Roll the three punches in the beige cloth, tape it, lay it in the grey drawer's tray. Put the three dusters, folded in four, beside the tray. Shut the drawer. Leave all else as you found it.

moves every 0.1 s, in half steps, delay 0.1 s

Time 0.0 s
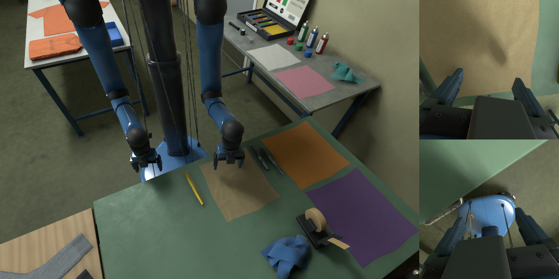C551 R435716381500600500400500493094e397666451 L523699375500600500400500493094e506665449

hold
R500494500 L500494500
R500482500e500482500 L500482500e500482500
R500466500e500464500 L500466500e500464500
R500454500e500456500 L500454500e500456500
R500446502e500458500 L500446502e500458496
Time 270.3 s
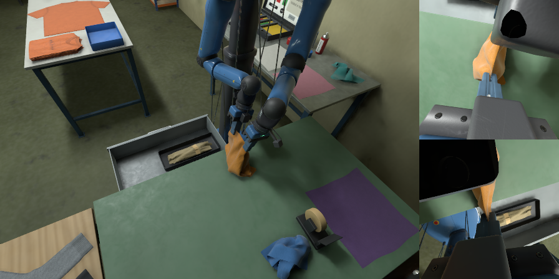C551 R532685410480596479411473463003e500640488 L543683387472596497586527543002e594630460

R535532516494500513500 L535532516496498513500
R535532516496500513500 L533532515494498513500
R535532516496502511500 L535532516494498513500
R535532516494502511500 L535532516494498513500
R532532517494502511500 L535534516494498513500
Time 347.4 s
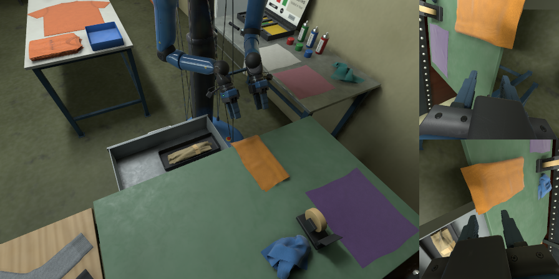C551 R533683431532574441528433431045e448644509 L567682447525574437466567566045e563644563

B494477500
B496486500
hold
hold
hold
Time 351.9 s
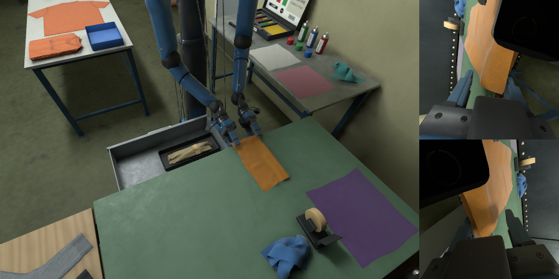C551 R537712411541537417511407464060e456646495 L564711425537537415480593532059e550646542

R497490509500502500488 L495492509500500500487
R496490511 L496492507
R497490509500500500489 L497492508500500500490
R496490507 L498492506
R498492506500500500489 L496492505501500498489
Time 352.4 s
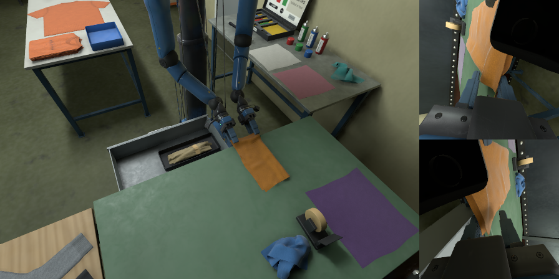C551 R536709414540537416511407464034e453646497 L563709427537537415480593532033e550646545

R498494506 L497494503
R499494504500500500487 L497496501500500500490
L500496500500500500488
R502498501500500500495 L500496500500500500494
R502502501500500500495 L500502500500500500495
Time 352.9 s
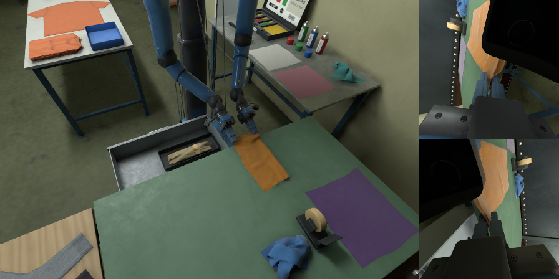C551 R535707415540537416511407464009e451646498 L562708428537537415480593532010e550646547

R499504502 L499506502
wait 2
R500500500
hold
L500500500
hold
R500498500
R501492498504500501500 L501492498503498503500
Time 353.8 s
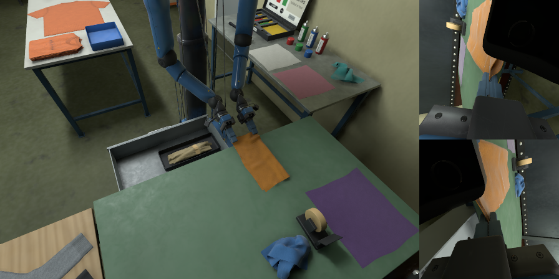C551 R535708415540537416511407464006e452646498 L562708428537537415480593532003e550646547

R501486496508500503500 L501484496507498504500
R502476494511498506500 L504476493511500506500
R503470492513498506500 L505470491513502506500
R503468492515500507500 L503468491515502507500
R503468492515500507500 L503468491515500507500
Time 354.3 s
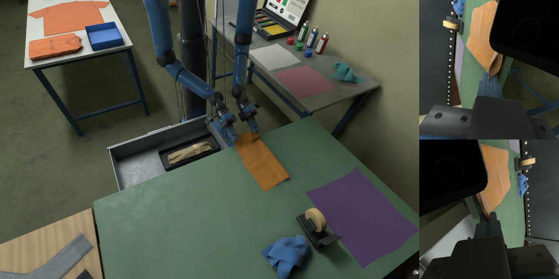C551 R536703414540545420514411457006e450646499 L563703427535545418476589539003e550646548

R504466493513498506500 L503466491513500506500
R505466491511498506500 L503466491511502506500
R505464491509498505500 L505466491509502503500
R505464491508500503500 L506466489509500503500
R505466491508500503500 L504466489507500504500
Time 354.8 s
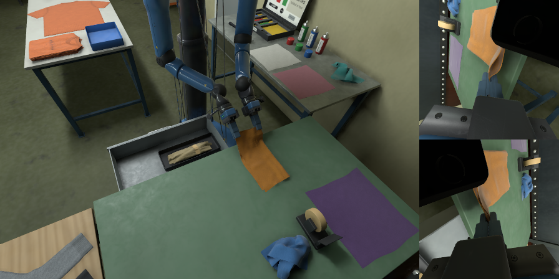C551 R537694412538556426520417448006e450646499 L564694424532556423472583549003e550646548

R504466489507500504500 L504464489507500504500
R504464489509500505500 L505464491508500503500
R506464489509500503500 L505464491509500503500
R505466491507500504500 L505466491509500503500
R505466491507500504500 L506464489507500504500
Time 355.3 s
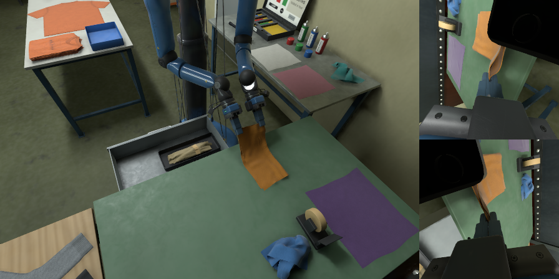C551 R538685409536563431522422441006e453646497 L565685422530563428469578555003e550646544

R506464489508500503500 L506466489507500504500
R504464489509500503500 L506466489509500503500
R504464489509500505500 L506464489509502503500
R503466491507498504500 L505466491507502504500
R504472493506498502500 L503472492505500504500
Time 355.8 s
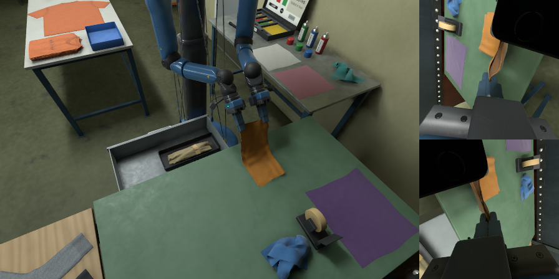C551 R539675406533569436525428435005e458645493 L567675419527569433467572561003e550646537

R504480495504500501500 L501480496
R501490498 L501488498502500501500
hold
hold
L500500500
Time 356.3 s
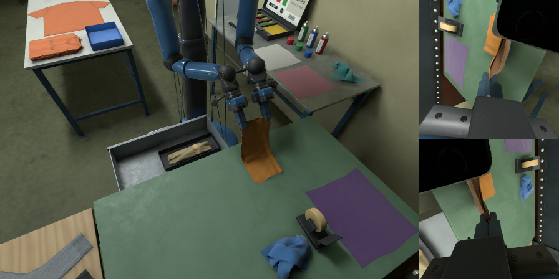C551 R540671405533571438527430434005e460645491 L567671418525572435466569563003e550645534

hold
hold
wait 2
R501488498502500501500 L500490500502500501500
R501478496504500501500 L501478498504500501500
R499466496505500504500 L502466494506500502500
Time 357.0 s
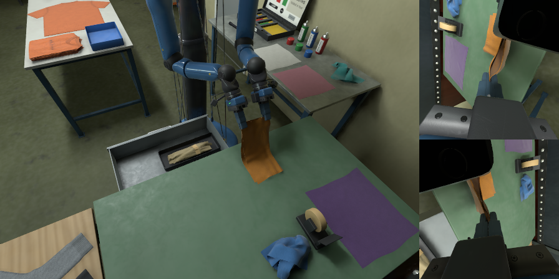C551 R540670405533572439527431433005e461645491 L567670418525572436466569564003e550645533

R500458494507500504500 L502458494506500502500
R503454492508500503500 L502454494506500502500
R502454494508500503500 L502454494508500503500
R500452494507500504500 L502452494508502503500
R500452494505500504500 L502452494505502504500
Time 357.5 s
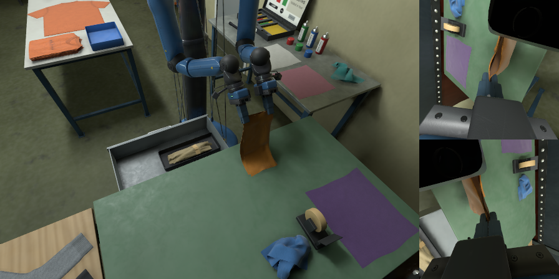C551 R540659403531576443529436429005e466644485 L568659416524576440465565568003e551644525

R498454499506500502500 L499454497505500504500
R496454505504500501500 L497456503506500502500
R493456508503500503500 L492454510
R492454512 L489454513502500501500
R491454516502500501500 L489454513502500501500
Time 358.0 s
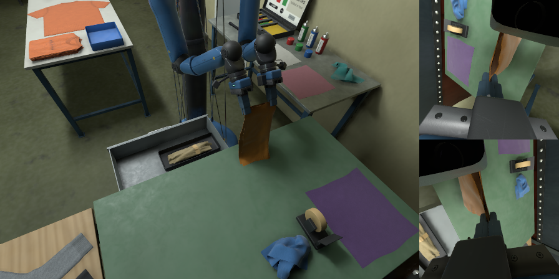C551 R540646403529580447531440426005e472642480 L567646416522579443464561571003e551642517

R491454516 L491456514502500501500
R491456514502500501500 L491456514504500501500
R490458511504500501500 L489456513
R492464510 L492464510
R496476507 L496476507
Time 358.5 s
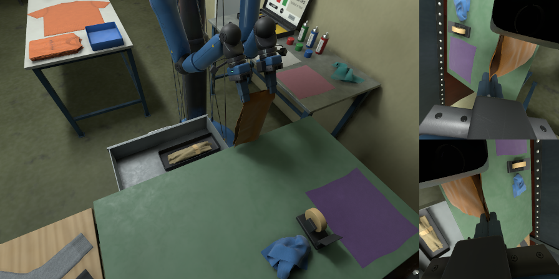C551 R537634407529581448531441425005e476640477 L564634420521581445464559572003e551640512

R497486503 L496488505
hold
R499500502
hold
R500500500
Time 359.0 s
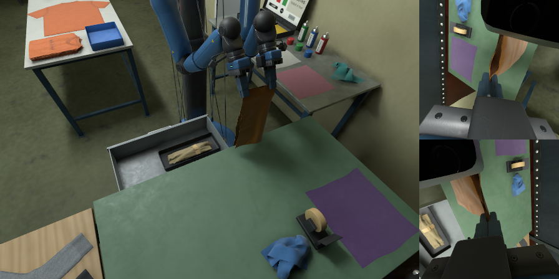C551 R536631408528581449531442425005e477639476 L564631421521581445464559572003e550640510

hold
hold
hold
hold
hold
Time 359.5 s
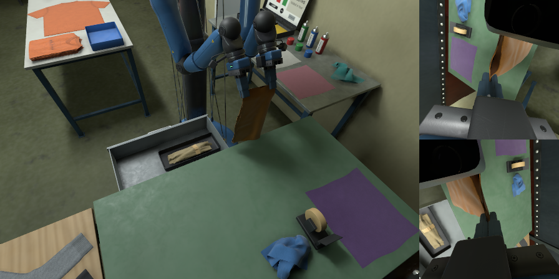C551 R536631408528581449531442425005e477639476 L564631421521581445464559572003e550640510

hold
hold
hold
hold
hold
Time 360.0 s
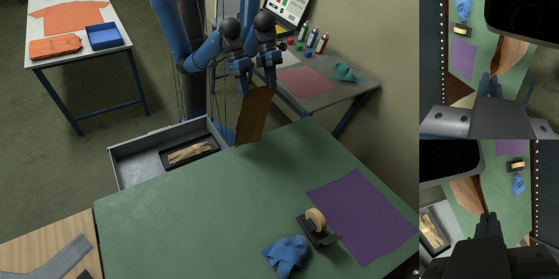C551 R536631408528581449531442425005e477639476 L564631421521581445464559572003e550640510

B500499500
B499495500
B499489500
B498483500
B498477500
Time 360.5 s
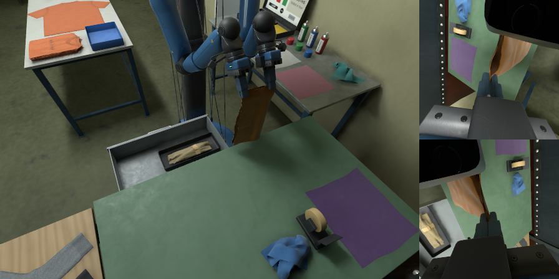C551 R535631408528581449531442425005e475639475 L562631421521581445463559572003e548640510

B497472500
B496467500
B495462500
B495458500
B495455500
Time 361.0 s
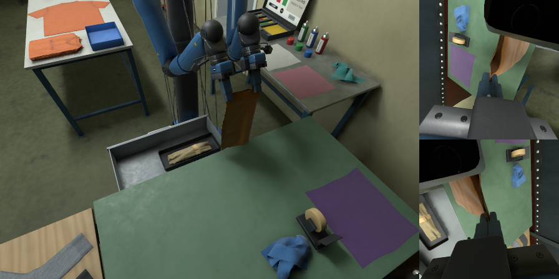C551 R519631402528581449531442425005e459639470 L546631415521581445464559572003e533640504

B495451500
B495448500
B494445500
B494444500
B493443500
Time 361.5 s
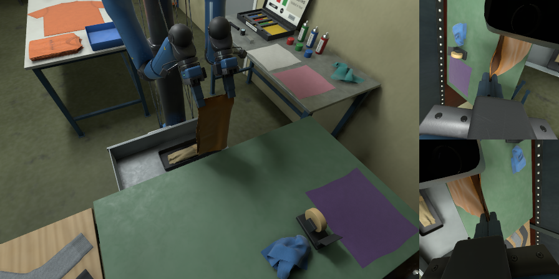C551 R493631394528581449531442425005e433639461 L520631407521581445464559572003e507640496

B493442500
B493442500
B494443500
B494444500
B494446500
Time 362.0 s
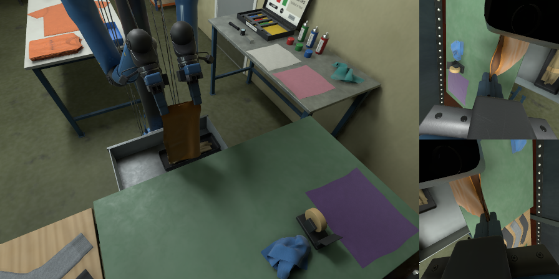C551 R462631384528581449531442425005e403639451 L489631397521581445464559572003e476640486

B494448500
B495451500
B495454500
B496459500
B496463500
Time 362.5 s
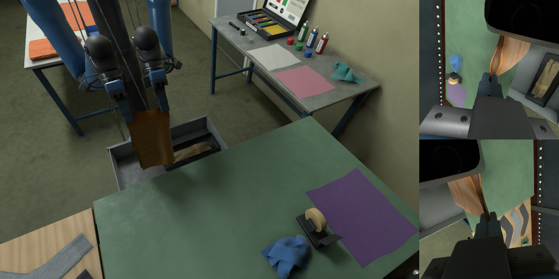C551 R435631375529581449531442425005e376639442 L462631388521581445464559572003e449640477

B496467500
B497472500
B498478500
B498484500
B498490500
